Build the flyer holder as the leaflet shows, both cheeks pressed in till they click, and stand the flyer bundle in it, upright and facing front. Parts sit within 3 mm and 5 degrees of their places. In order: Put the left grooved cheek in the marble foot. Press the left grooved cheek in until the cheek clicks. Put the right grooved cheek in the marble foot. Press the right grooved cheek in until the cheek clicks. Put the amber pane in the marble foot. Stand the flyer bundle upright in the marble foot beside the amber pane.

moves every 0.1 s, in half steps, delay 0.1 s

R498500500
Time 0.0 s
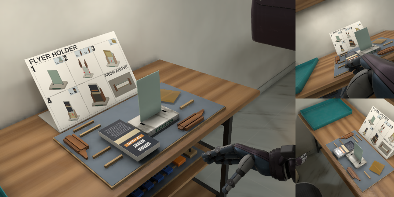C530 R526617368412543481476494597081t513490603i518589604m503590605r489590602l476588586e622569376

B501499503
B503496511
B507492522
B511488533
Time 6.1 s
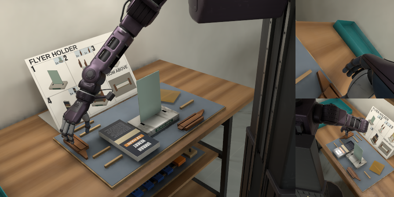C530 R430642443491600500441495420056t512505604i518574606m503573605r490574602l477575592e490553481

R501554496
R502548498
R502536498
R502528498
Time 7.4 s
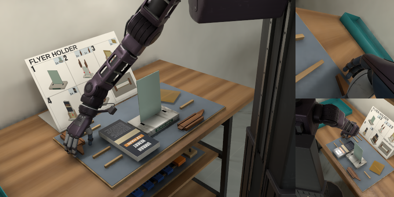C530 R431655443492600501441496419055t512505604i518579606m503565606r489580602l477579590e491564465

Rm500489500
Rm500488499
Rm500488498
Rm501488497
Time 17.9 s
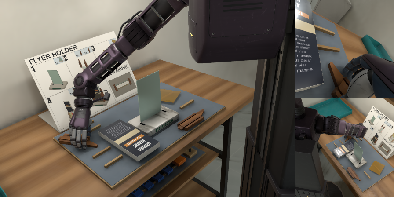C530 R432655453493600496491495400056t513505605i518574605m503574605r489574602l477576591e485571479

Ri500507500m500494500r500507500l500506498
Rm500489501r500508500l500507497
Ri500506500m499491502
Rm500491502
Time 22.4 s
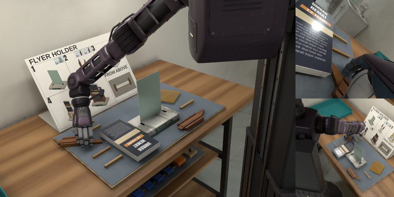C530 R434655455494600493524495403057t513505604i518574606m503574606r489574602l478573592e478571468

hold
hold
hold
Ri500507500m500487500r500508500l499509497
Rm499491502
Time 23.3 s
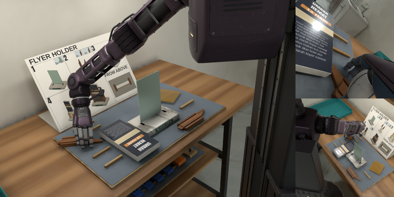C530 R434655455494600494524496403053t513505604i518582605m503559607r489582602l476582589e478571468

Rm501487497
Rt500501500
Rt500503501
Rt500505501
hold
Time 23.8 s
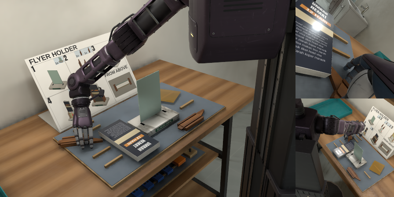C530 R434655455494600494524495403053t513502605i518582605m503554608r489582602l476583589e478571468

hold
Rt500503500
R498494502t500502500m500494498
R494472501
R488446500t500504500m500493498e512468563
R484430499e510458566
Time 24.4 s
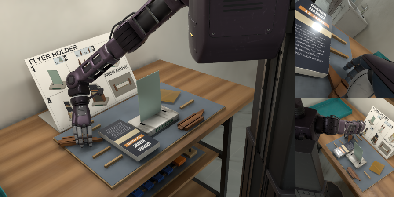C530 R433652455494600494524495403052t513503605i518582605m503554608r489582602l476583589e479570470

R478426497t500501500m500495498
R471424493t500499500m500499499
R464420494
R459420493
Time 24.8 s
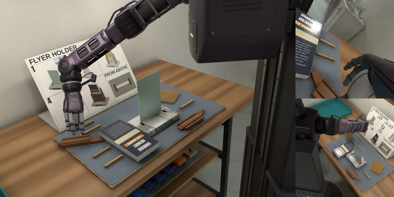C530 R428638455494600494524496403047t513505605i518582605m503548605r489582602l476583589e479562481

R458424495
R472450496
R490478496
hold
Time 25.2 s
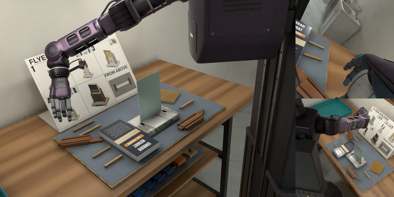C530 R421626454494600494524495403048t513505605i518582605m503549605r489582602l476583589e476556482

hold
hold
R522528501499502504500t500502500i500490500m500520500r500490500l500494502
R540554504501506506500
R553572508501506508500l500494502e544526527
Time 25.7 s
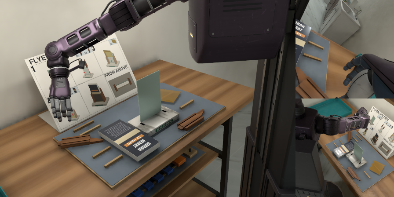C530 R422627454493600494524495403049t513505605i518579606m503554606r489579602l476581589e477557482

R551570508499506508500m500508500l500496501
R541568507499504506500m500504500
R528564502499504504500
R512556498
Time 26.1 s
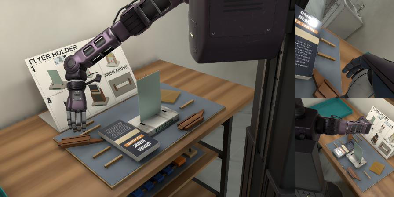C530 R431641456488599494520496402052t513507605i518572605m503571606r489572602l477574591e484563486

R506550499
R500538498
R501530496
R503522492502500502500
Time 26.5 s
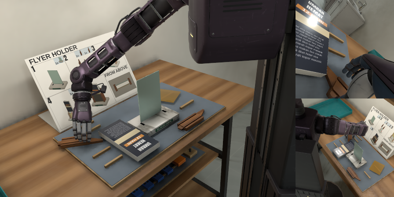C530 R433651456487599494519496402052t513507605i518572605m503571606r489572602l477573592e483569479

R506514487
R506506485
R507502483
hold
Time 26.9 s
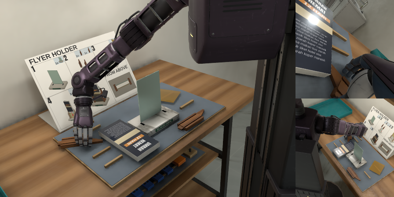C530 R433655455487599494519497402052t513507605i518572605m503571606r489572602l477573592e483571477

R503498494500500500500
hold
R500498498
hold
hold
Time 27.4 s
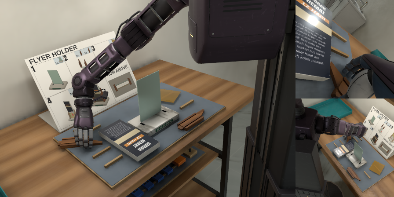C530 R434655453487599494519497402052t513507605i518572605m503571606r489572602l477573592e484571477

Ri500505501m500488500r500510500l501505499
Ri499503501m499492503
Ri499504501m499492503l500506498
Ri500505500m500490501l500505498
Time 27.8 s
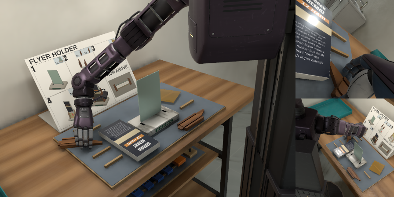C530 R434655453487599494519497402050t513507605i518576606m503564607r489580603l477578591e484571477

Ri500506499m501487498
Ri500507499m501486497l500502499
Rm501485495
Ri500504499m501484493
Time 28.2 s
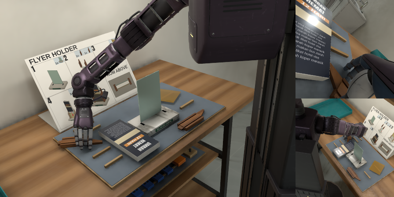C530 R434655453487599494519497402053t513503604i517583606m503555608r489582602l477583589e484571477

Rm501484492
Rm501485492
Rm501485492
hold
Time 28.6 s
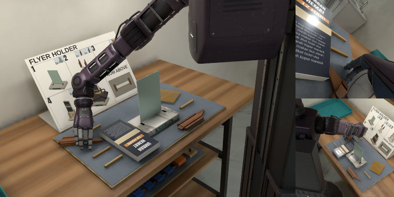C530 R434655453487599494519497402056t513498604i517584606m504550606r489582602l477583589e484571477

hold
hold
Ri500501500
Rt499506501m499491496
hold
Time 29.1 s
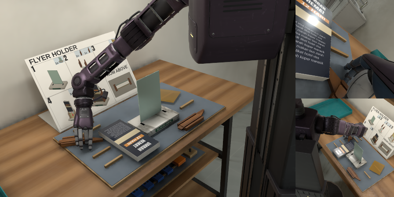C530 R434655453487599494519497402056t513497604i518584606m506549606r489582602l477583589e484571477

Ri500501500
Rt500507501m499492496
Ri500501500
hold
R501496496
R499492492
R498486488
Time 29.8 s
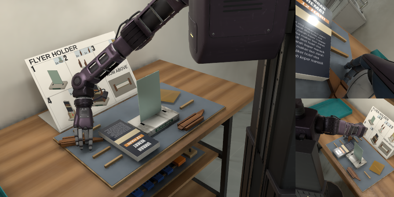C530 R434655453487599494519497402058t513496604i518586605m507548605r489582602l477583589e484571477

R498478489
R495466493
R492456497
R488448498e498466528
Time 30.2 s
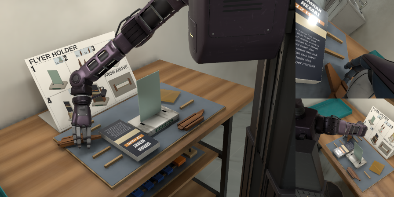C530 R433651452487599494519497402058t514496604i518586605m507548605r489582602l477583589e484569480

R484440499
R476432498
R470432495
R464430496
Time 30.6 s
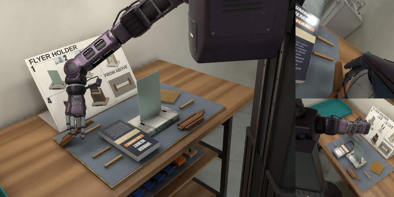C530 R430640452487599494519497402058t514496604i518586605m507548605r489582602l477583589e483562485

R460430496
R468442497
R482468497
hold
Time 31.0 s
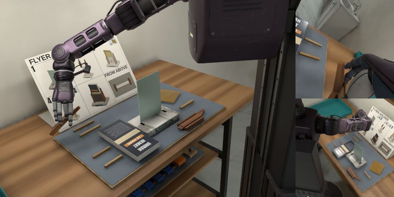C530 R422627451487599494519497402058t514496604i518586605m507548605r489582602l477583589e480556486

hold
hold
Ri499501499
hold
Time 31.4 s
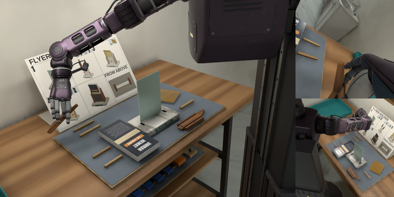C530 R421626451487599494519497402058t514496604i518586605m507548605r489582602l477583589e479556486

Rt500504501i499500500m499495498
Ri500499500
Ri500499500
Ri500499500m500496498
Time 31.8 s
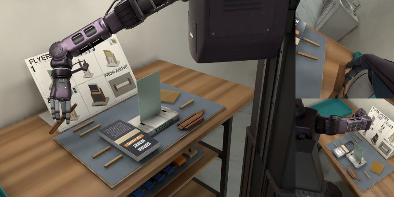C530 R422626451487599494519497402059t514495604i517586605m506548605r489582602l477583589e479556486

hold
hold
R496486501502526498500
R487476504505550497500e521478534
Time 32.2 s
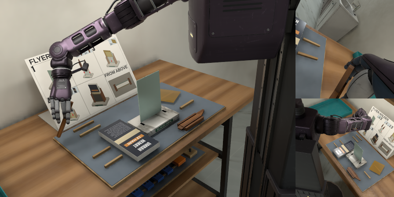C530 R422626451487599494519497402059t514495604i518586605m507548605r489582602l477583589e479556486

R480468511507564497500e522468540
R473468514508566499500e517466533
R469472519508566501500e512468526
R464474523508568501500
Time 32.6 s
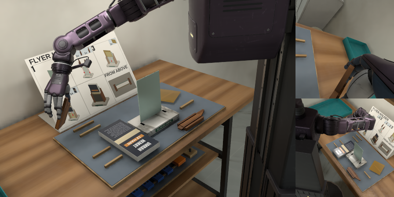C530 R418621454488599503481501402059t514495604i518586605m507548605r489582602l477583589e483551492

R461478526510568504500
R459480528510566504500
R459486530509566506500
R461490528509562506500
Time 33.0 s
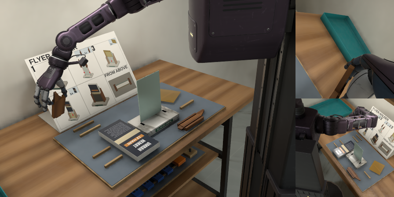C530 R410617460491598515440506420059t514495604i518586605m507548605r489582602l477583589e483545495

R475494518507542505500
hold
hold
hold
